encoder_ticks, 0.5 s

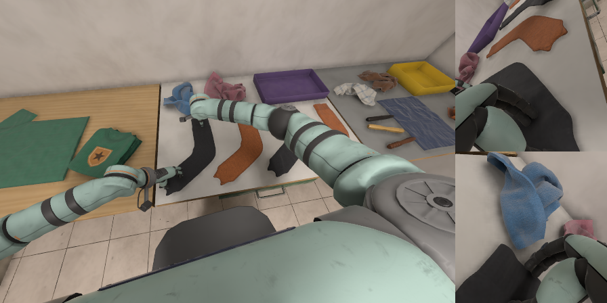R joints 67 18 -68 60 52 -73 91, 615 -37 837, 0 -1 -100, 100 -8 0, 41, tips 12 12 104, 18 67 105, 4 66 105. L joints 34 57 -60 127 57 -58 32, 340 117 838, 0 0 -100, -53 85 0, 41, tips 12 -13 104, 18 -67 105, 4 -66 105. Torso joints 284. Base. Head -15 55. Camera 105 -18 1396, 48 -15 -86, -26 -97 2
2816,2258,1270,2729,2634,1213,3079,41,12,12,104,18,67,105,4,66,105,2430,2702,1369,3489,2699,1387,2413,41,12,-13,104,18,-67,105,4,-66,105,284,0,0,2048,1877,2673

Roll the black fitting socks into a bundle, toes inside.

2813,2252,1267,2716,2628,1224,3074,43,12,11,105,18,67,105,3,67,106,2427,2697,1366,3479,2694,1393,2407,42,12,-12,104,18,-67,105,4,-67,106,284,0,0,2048,1877,2673
